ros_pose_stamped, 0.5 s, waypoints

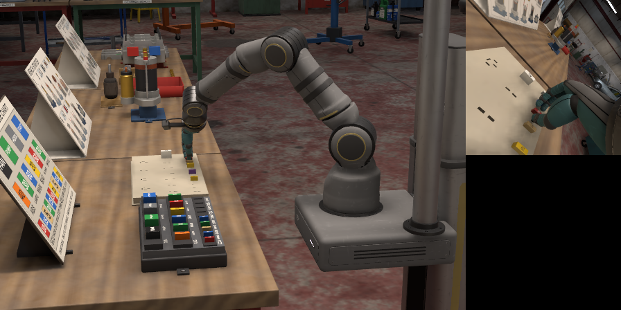R 416 -376 17, 0 -7 -100, 1 -100 7, 14, tips 13 26 105, 20 53 106, 6 53 105. Base. Camera 534 1672 628, -11 -95 -29, -99 12 -1
pose: {position: {x: 0.4158, y: -0.3757, z: 0.0170}, orientation: {x: 0.999, y: 0.006, z: -0.001, w: 0.037}}
gripper: {position: 0.0140}
thumb: {thumb_x: 0.0128, thumb_y: 0.0260, thumb_z: 0.1046}
index: {index_x: 0.0199, index_y: 0.0526, index_z: 0.1056}
middle: {middle_x: 0.0057, middle_y: 0.0527, middle_z: 0.1052}
base: {forward: 0.0000, left: 0.0000, turn_left: 0.000}

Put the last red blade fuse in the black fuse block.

pose: {position: {x: 0.4154, y: -0.3742, z: 0.0168}, orientation: {x: 0.999, y: 0.006, z: 0.000, w: 0.037}}
gripper: {position: 0.0036}
thumb: {thumb_x: 0.0128, thumb_y: 0.0320, thumb_z: 0.1046}
index: {index_x: 0.0199, index_y: 0.0466, index_z: 0.1056}
middle: {middle_x: 0.0057, middle_y: 0.0477, middle_z: 0.1052}
base: {forward: 0.0001, left: 0.0002, turn_left: -0.001}
